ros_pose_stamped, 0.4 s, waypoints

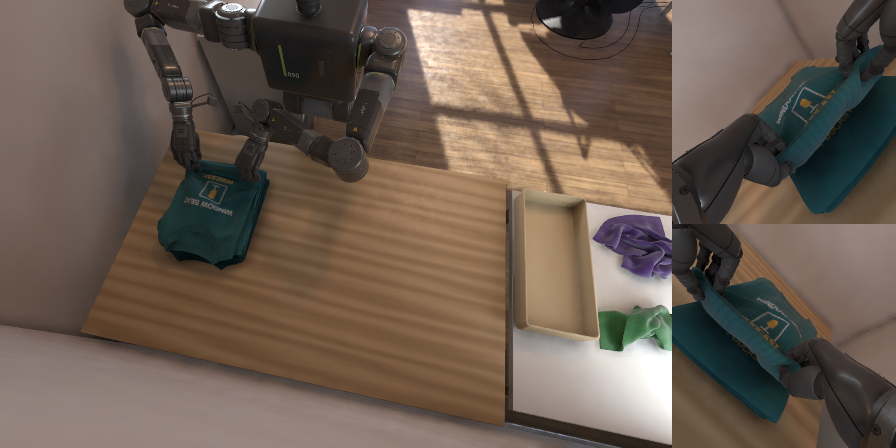R 311 -329 110, 6 1 -100, 97 22 6, 2, tips 21 62 116, 23 81 129, 4 77 126, -12 76 122, -27 78 109. L 333 -142 111, 17 -5 -98, -94 29 -18, 3, tips 15 -31 125, 21 -51 126, 3 -49 126, -13 -48 122, -28 -48 109. Base. Camera 840 287 1070, -39 -11 -92, -24 97 -1
right_pose: {position: {x: 0.3106, y: -0.3286, z: 0.1101}, orientation: {x: 0.623, y: 0.781, z: 0.023, w: 0.020}}
right_gripper: {position: 0.0019}
right_thumb: {thumb_x: 0.0213, thumb_y: 0.0620, thumb_z: 0.1156}
right_index: {index_x: 0.0231, index_y: 0.0806, index_z: 0.1287}
right_middle: {middle_x: 0.0035, middle_y: 0.0772, middle_z: 0.1265}
right_ring: {ring_x: -0.0124, ring_y: 0.0757, ring_z: 0.1216}
right_little: {little_x: -0.0272, little_y: 0.0776, little_z: 0.1092}
left_pose: {position: {x: 0.3332, y: -0.1421, z: 0.1106}, orientation: {x: -0.591, y: 0.802, z: -0.073, w: 0.053}}
left_gripper: {position: 0.0034}
left_thumb: {thumb_x: 0.0145, thumb_y: -0.0315, thumb_z: 0.1250}
left_index: {index_x: 0.0212, index_y: -0.0508, index_z: 0.1258}
left_middle: {middle_x: 0.0027, middle_y: -0.0490, middle_z: 0.1260}
left_ring: {ring_x: -0.0127, ring_y: -0.0476, ring_z: 0.1220}
left_little: {little_x: -0.0277, little_y: -0.0484, little_z: 0.1093}
base: {forward: 0.0000, left: 0.0000, turn_left: 0.000}

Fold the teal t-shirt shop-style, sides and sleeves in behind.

right_pose: {position: {x: 0.2940, y: -0.3275, z: 0.0951}, orientation: {x: 0.628, y: 0.777, z: 0.028, w: 0.021}}
right_gripper: {position: 0.0000}
right_thumb: {thumb_x: 0.0201, thumb_y: 0.0754, thumb_z: 0.1060}
right_index: {index_x: 0.0221, index_y: 0.0652, index_z: 0.1278}
right_middle: {middle_x: 0.0037, middle_y: 0.0734, middle_z: 0.1256}
right_ring: {ring_x: -0.0130, ring_y: 0.0753, ring_z: 0.1215}
right_little: {little_x: -0.0271, little_y: 0.0777, little_z: 0.1091}
left_pose: {position: {x: 0.3166, y: -0.1412, z: 0.0950}, orientation: {x: -0.598, y: 0.795, z: -0.083, w: 0.063}}
left_gripper: {position: 0.0000}
left_thumb: {thumb_x: 0.0197, thumb_y: -0.0718, thumb_z: 0.1057}
left_index: {index_x: 0.0184, index_y: -0.0278, index_z: 0.1146}
left_middle: {middle_x: 0.0053, middle_y: -0.0367, middle_z: 0.1192}
left_ring: {ring_x: -0.0124, ring_y: -0.0474, ring_z: 0.1213}
base: {forward: 0.0002, left: 0.0000, turn_left: 0.000}
